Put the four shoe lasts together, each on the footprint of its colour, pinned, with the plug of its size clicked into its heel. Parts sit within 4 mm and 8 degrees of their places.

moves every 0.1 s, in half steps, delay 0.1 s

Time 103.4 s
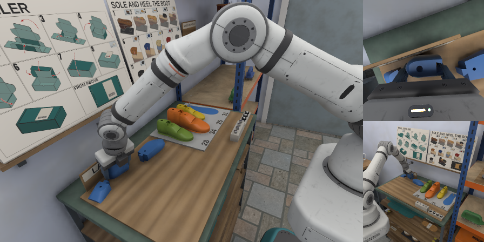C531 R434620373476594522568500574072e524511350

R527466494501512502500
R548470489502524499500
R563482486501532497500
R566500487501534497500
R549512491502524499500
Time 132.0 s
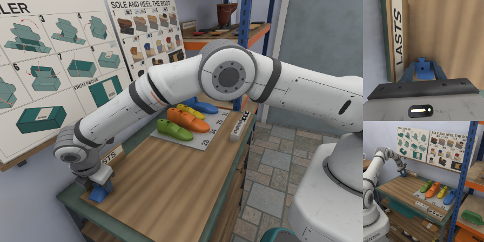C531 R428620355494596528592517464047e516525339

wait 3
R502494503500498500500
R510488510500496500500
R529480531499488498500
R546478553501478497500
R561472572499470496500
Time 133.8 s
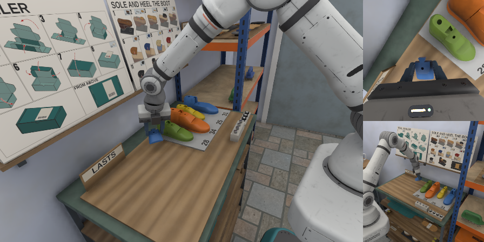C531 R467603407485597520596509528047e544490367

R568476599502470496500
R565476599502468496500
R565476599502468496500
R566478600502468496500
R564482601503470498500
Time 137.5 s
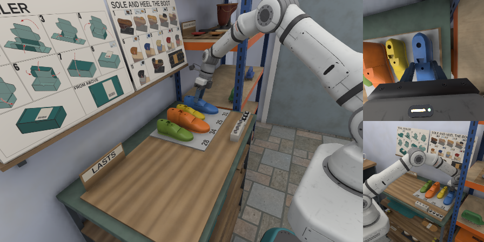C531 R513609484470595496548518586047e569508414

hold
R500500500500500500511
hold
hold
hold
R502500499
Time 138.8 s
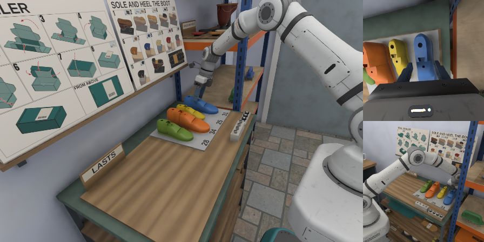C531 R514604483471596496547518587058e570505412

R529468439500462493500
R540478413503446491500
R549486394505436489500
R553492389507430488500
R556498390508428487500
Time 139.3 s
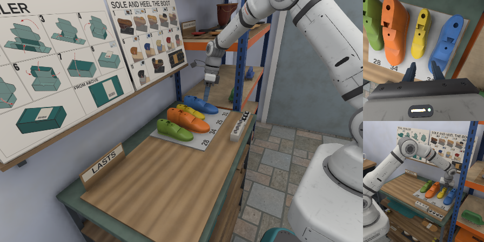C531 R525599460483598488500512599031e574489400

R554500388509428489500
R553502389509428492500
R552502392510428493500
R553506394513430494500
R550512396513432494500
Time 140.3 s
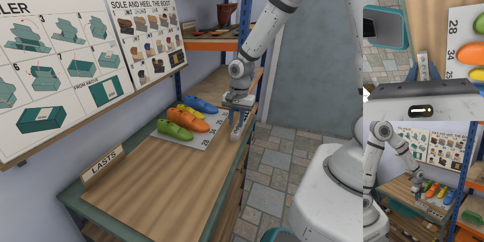C531 R547606413500600499413501549029e582471373

hold
hold
hold
hold
hold
R500510500
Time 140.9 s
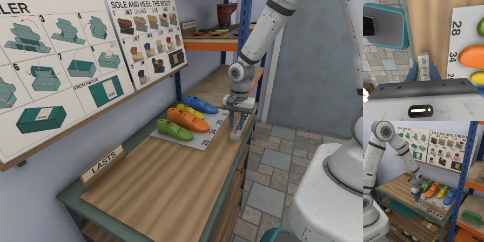C531 R548608412501600499412501548029e581471374

R499520498
R499526498
R500524500
R500514500
hold
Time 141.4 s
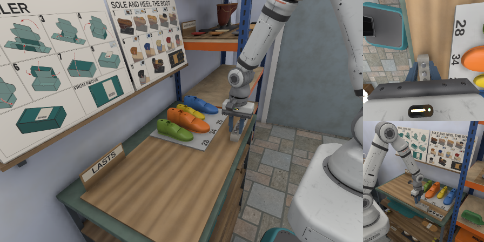C531 R547613412501600499412501548029e578474377

hold
R500498500500500500471
hold
R500500500
hold
hold
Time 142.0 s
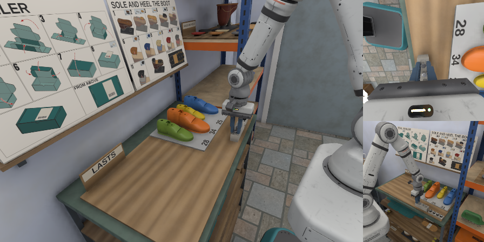C531 R547613412501600499412501548014e578474377

hold
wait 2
R500484500
R500466500
R500446500
R497434499500504500500
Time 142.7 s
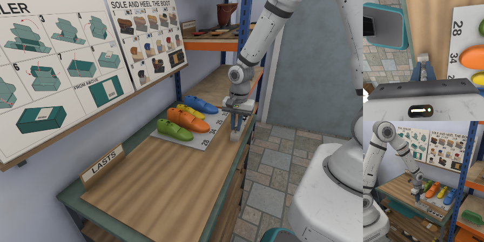C531 R547608412501600499412501548013e580472375

R479442505500516500500
R455458509500530500500
R426474516500548500500
R404484519500564500500
R391492521498572501500
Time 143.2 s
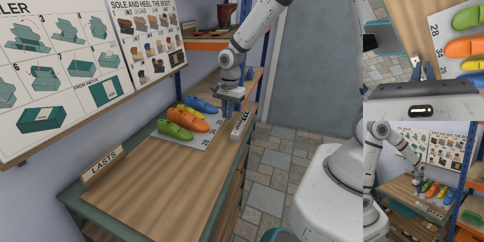C531 R535596415501600500430501571013e581470369

R389496522498576501500
R389498522501578502500
R389500522501576502500
R389502522500576500500
R392502523500576500500
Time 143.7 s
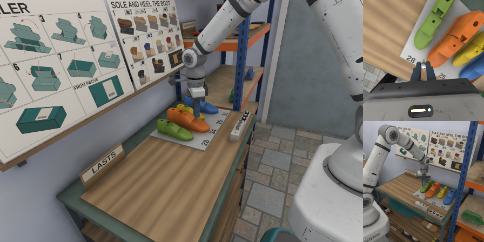C531 R505596421501600499493501600013e565479375

R400506520501570502500
R412508516501562502500
R439512513501544502500
R464512508501526502500
R485506503
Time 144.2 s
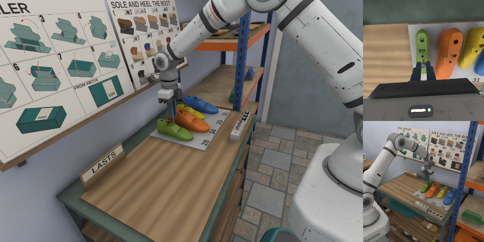C531 R482598425501600499546500589013e550492380

R496500501498504501500
hold
R503500501500500500500
R502500499
R500502500
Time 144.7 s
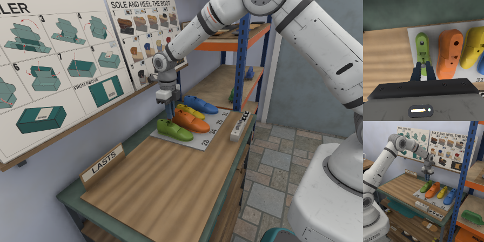C531 R481599426500600499549501587013e548494381

R500506500
R500510500
R500510500
R500510500
R502510499
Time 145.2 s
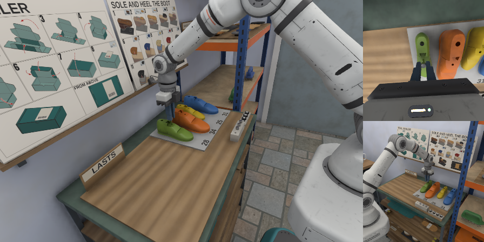C531 R481601426500600499549501587013e548495381

R502510499
R500510500
R500510500
R500512500
R502512499
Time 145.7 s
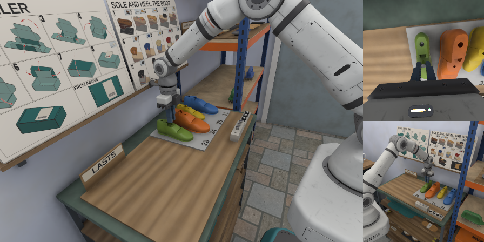C531 R481604426500600499549501587013e547496382

R500510500
R500510500
R500510500
R500510500500500500510
R500506500
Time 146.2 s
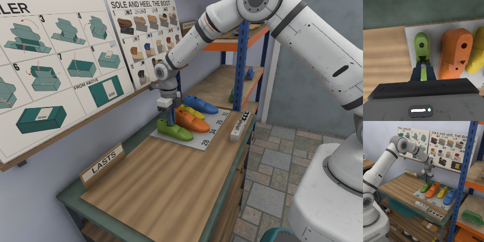C531 R481607426501600499549501587013e546497383

hold
hold
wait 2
R500486500
R502472499500498500500
R509470499500494500500
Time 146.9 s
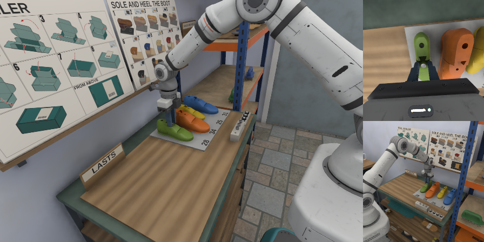C531 R481607426500600499549501587023e546497383

R521476498500488500505
R545482496500472500500
R572486492500454500500
R594492489500440500500
R605496491500432500500
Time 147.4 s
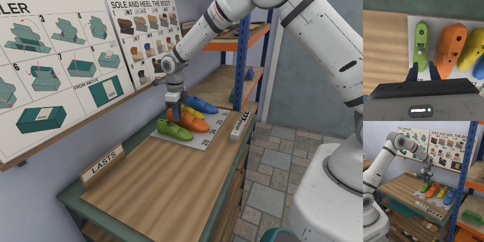C531 R491601425500600499529501596028e553489380

R610498491500428500500
R610500488500428500500
R612502487501428497500
R611502489501428497500
R611506489500428500500
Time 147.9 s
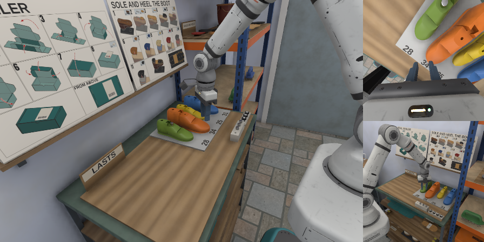C531 R520600422500600499464501593028e570477377

R609510489500428500500
R597518490501436497500
R579526492501446497500
R553530496500464500500
R527526496500482500500
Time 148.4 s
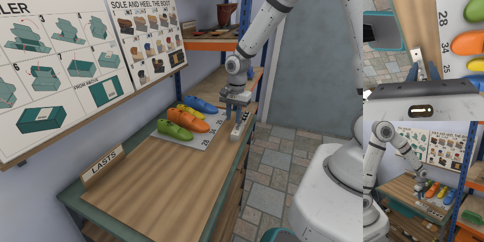C531 R547604419500600499417500556028e582472375

R509516499
hold
hold
hold
R499510498
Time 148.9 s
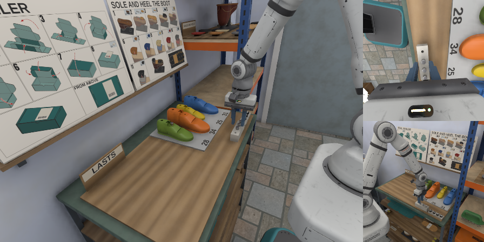C531 R551608419500600499413500549028e582472377

R500522500
R500526500
R500520500
R502512499
R500504500
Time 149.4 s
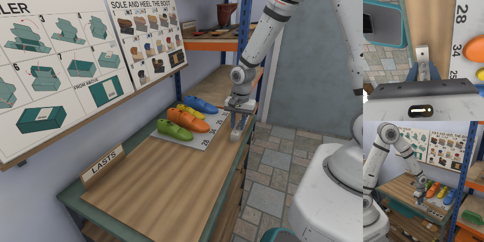C531 R551613419500600499413501549028e580474380

hold
R500498500500500500472
hold
hold
R500500500
hold
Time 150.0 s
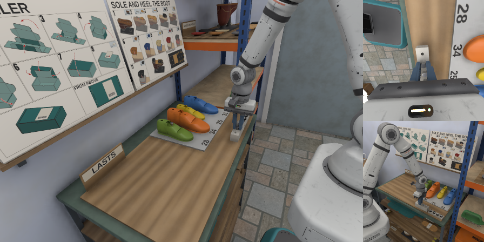C531 R551613419500600499413501549013e579475380

hold
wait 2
R500484500
R500466500
R500446500
R496432501500502500500
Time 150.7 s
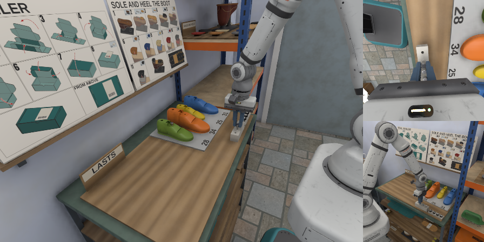C531 R551608419500600499413500549013e581473378

R481436508500516500500
R461452517500532500500
R437468528499550498500
R418478536499566498500
R411486539500574500500
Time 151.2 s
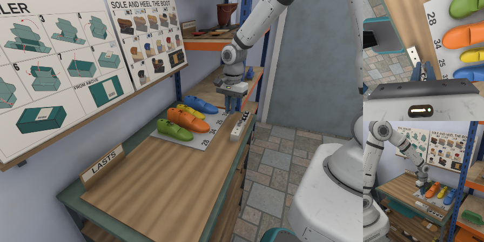C531 R540595423501600499431501572013e583470372

R411492539501574502500
R412496538501574502500
R411498539501574502500
R411500539501574502500
R412502538500574500500
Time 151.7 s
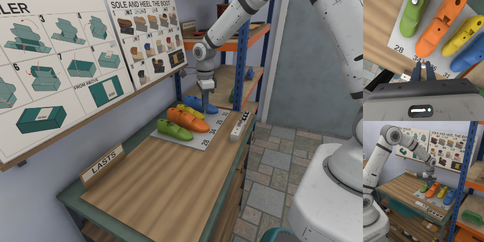C531 R513593435501600499500501600013e567481382

R415504536500570500500
R426508533501562502500
R448510523501544502500
R470510513501526502500
R487506506501512502500
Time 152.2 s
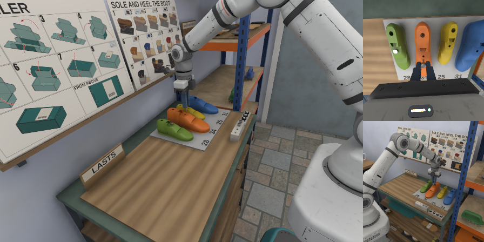C531 R497595442501600499545500589013e557491388

hold
hold
R502500499
hold
R500502500
R500504500
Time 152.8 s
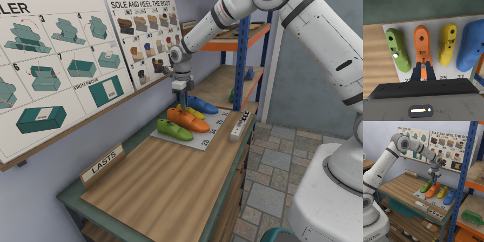C531 R496596443500600500548500588013e556492388

R500508500
R502510499
R502512499
R500510500
R500510500
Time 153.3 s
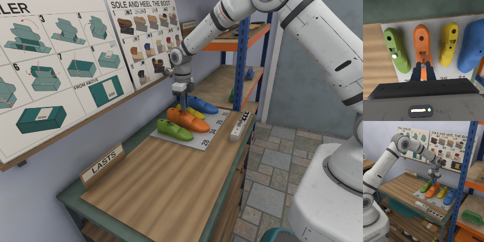C531 R496599443500600500548500588013e556493389

R500510500
R500512500
R500512500
R500512500
R500510500
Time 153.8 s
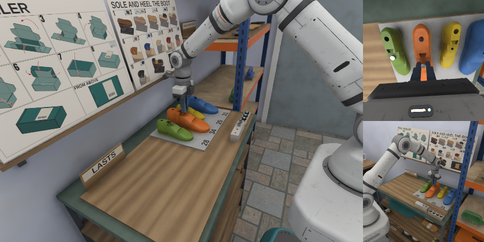C531 R496602443500600500548500588013e555494390

R500510500
R500510500
R502510499500500500510
R502506499
hold
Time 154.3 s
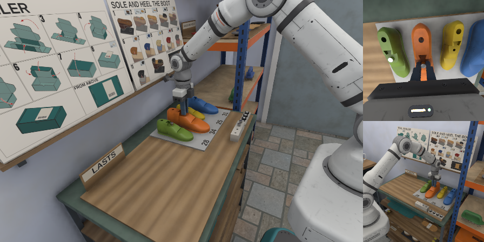C531 R496605443500600500548500588013e554495390

R500500500
hold
hold
R500484500
R502470499
R512468497500492500500
